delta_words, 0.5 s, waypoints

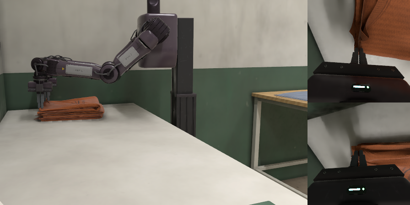R -626 261 1712, -4 100 -1, 97 4 24, 4. L -574 261 1476, -5 100 -1, 97 5 24, 3. Base. Camera 341, 0 16 99, 100 0 0

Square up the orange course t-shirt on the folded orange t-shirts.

R down 10 away 1 tipaway 0 open 1 L down 9 near 1 tipaway 0 open 2 B500500500
